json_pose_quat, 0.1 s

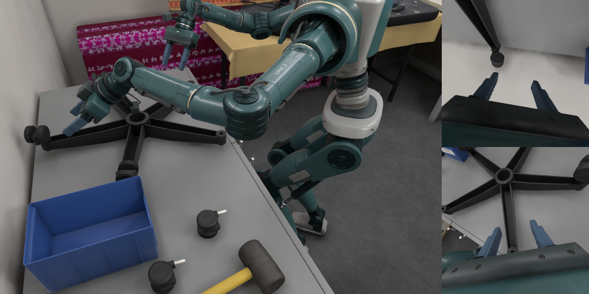R 524 148 924, 6 62 -78, 100 -9 0, 60. L 555 577 959, 69 40 -60, -52 85 -4, 70. Base. Camera -53 1007 1436, 31 -68 -66, -91 -42 0
{"right": {"position": [0.524, 0.148, 0.924], "rotation": [0.223, -0.699, -0.635, -0.242], "gripper": 0.060}, "left": {"position": [0.555, 0.577, 0.959], "rotation": [0.435, -0.251, 0.858, 0.106], "gripper": 0.070}, "base": [0.000, 0.000, 0.000]}

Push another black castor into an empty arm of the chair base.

{"right": {"position": [0.523, 0.148, 0.924]}, "base": [-0.024, 0.025, 0.046]}
